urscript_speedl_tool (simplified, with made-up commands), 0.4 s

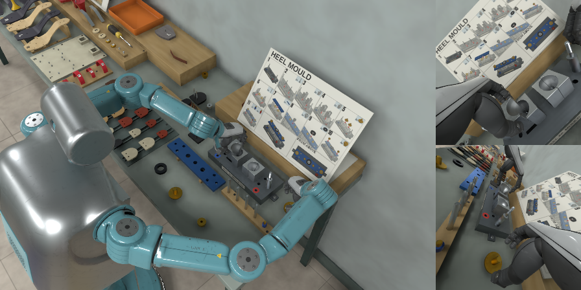R 241 1112 666, 0 100 -1, -19 1 98, 63, tips 15 8 125, 24 85 125, 6 86 125. L 52 1080 870, 7 100 6, -78 9 -61, 44, tips 17 -16 124, 24 -76 126, 7 -75 125. Base. Camera 1176, 0 78 63, 100 1 0

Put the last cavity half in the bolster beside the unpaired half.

right: speedl(in_tool([0.000, 0.000, 0.000, 0.00, 0.00, 0.00]), a=5)
right: rq_move(88)
right: set_thumb([0.000, 0.000, 0.000])
right: set_index([0.000, 0.000, 0.000])
right: set_middle([0.000, 0.000, 0.000])
left: speedl(in_tool([0.000, 0.003, 0.017, 0.00, 0.00, 0.00]), a=5)
left: rq_move(177)
left: set_thumb([0.000, 0.000, 0.000])
left: set_index([0.000, 0.000, 0.000])
left: set_middle([0.000, 0.000, 0.000])
set_base([0.000, 0.000, 0.000])
